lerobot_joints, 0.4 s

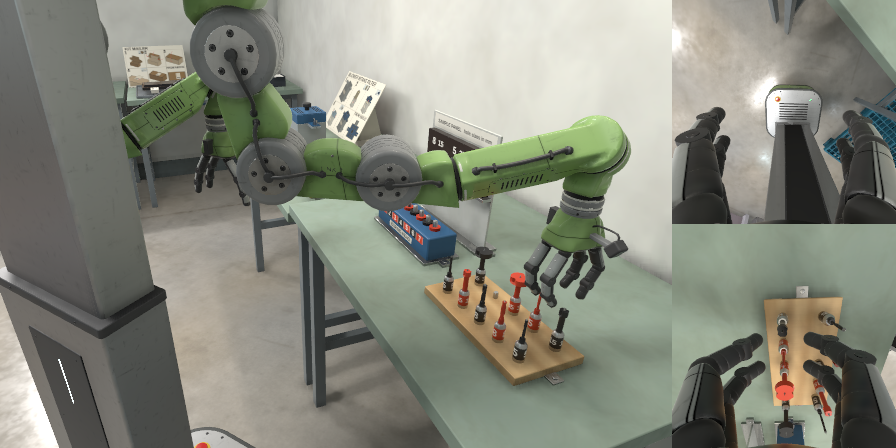R joints 61 13 61 30 132 132 -71, 333 -645 131, 0 1 -100, -78 62 1, 45, tips 18 -31 147, 18 30 147, -18 31 146, -18 -31 146. L joints -27 -65 94 86 112 157 -131, 307 82 167, 0 0 -100, 0 -100 0, 126, tips 18 74 147, 18 -74 147, -18 -74 147, -18 74 147. Torso joints 751. Base. Camera -438 -663 588, 77 46 -44, 52 -86 0
{"right_j1.pos": 60.6, "right_j2.pos": 12.9, "right_j3.pos": 61.2, "right_j4.pos": 30.4, "right_j5.pos": 131.6, "right_j6.pos": 132.4, "right_j7.pos": -70.6, "right_grip.pos": 36, "right_thumb_x.pos": 18.4, "right_thumb_y.pos": -30.7, "right_thumb_z.pos": 146.5, "right_index_x.pos": 18.4, "right_index_y.pos": 30.1, "right_index_z.pos": 146.7, "right_middle_x.pos": -18.4, "right_middle_y.pos": 30.8, "right_middle_z.pos": 146.4, "right_ring_x.pos": -18.4, "right_ring_y.pos": -31.2, "right_ring_z.pos": 146.5, "left_j1.pos": -26.7, "left_j2.pos": -64.7, "left_j3.pos": 94.5, "left_j4.pos": 86.3, "left_j5.pos": 112.2, "left_j6.pos": 157.0, "left_j7.pos": -131.1, "left_grip.pos": 100, "left_thumb_x.pos": 18.4, "left_thumb_y.pos": 74.0, "left_thumb_z.pos": 146.6, "left_index_x.pos": 18.4, "left_index_y.pos": -74.1, "left_index_z.pos": 146.5, "left_middle_x.pos": -18.4, "left_middle_y.pos": -74.1, "left_middle_z.pos": 146.5, "left_ring_x.pos": -18.4, "left_ring_y.pos": 74.1, "left_ring_z.pos": 146.5, "t1.pos": 750.9, "forward.pos": 0.0, "left.pos": 0.0, "turn_left.pos": 0.0}

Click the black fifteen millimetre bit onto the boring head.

{"right_j1.pos": 64.3, "right_j2.pos": 17.9, "right_j3.pos": 57.1, "right_j4.pos": 28.4, "right_j5.pos": 133.1, "right_j6.pos": 129.7, "right_j7.pos": -72.5, "right_grip.pos": 36, "right_thumb_x.pos": 18.4, "right_thumb_y.pos": -30.7, "right_thumb_z.pos": 146.5, "right_index_x.pos": 18.4, "right_index_y.pos": 30.4, "right_index_z.pos": 146.8, "right_middle_x.pos": -18.4, "right_middle_y.pos": 30.8, "right_middle_z.pos": 146.4, "right_ring_x.pos": -18.4, "right_ring_y.pos": -31.3, "right_ring_z.pos": 146.1, "left_j1.pos": -26.6, "left_j2.pos": -64.7, "left_j3.pos": 94.5, "left_j4.pos": 86.3, "left_j5.pos": 112.2, "left_j6.pos": 156.9, "left_j7.pos": -131.2, "left_grip.pos": 100, "left_thumb_x.pos": 18.4, "left_thumb_y.pos": 74.0, "left_thumb_z.pos": 146.6, "left_index_x.pos": 18.4, "left_index_y.pos": -74.1, "left_index_z.pos": 146.5, "left_middle_x.pos": -18.4, "left_middle_y.pos": -74.1, "left_middle_z.pos": 146.5, "left_ring_x.pos": -18.4, "left_ring_y.pos": 74.1, "left_ring_z.pos": 146.5, "t1.pos": 750.9, "forward.pos": 0.0, "left.pos": 0.0, "turn_left.pos": 0.0}
